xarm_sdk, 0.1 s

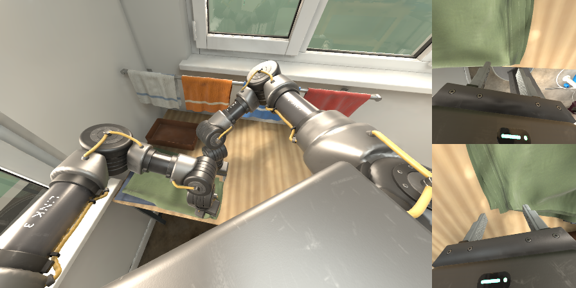R 387 -150 82, 0 0 -100, 59 81 0, 77. L 269 -54 81, 0 0 -100, -72 -69 0, 56. Base. Head -25 53. Camera 118 -31 724, 55 -26 -79, -42 -91 0
right.set_servo_cartesian([386.7, -150.4, 82.2, 180.0, -0.1, 143.7])
right.set_gripper_position(594)
left.set_servo_cartesian([269.3, -54.1, 81.0, 179.9, -0.1, -46.4])
left.set_gripper_position(436)
base.move(0.0, 0.0, 0.0)
head.move(-25.0, 52.6)

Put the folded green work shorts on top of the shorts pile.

right.set_servo_cartesian([386.7, -150.7, 79.6, 180.0, -0.1, 143.7])
left.set_servo_cartesian([269.0, -54.8, 79.0, 179.9, -0.1, -46.5])
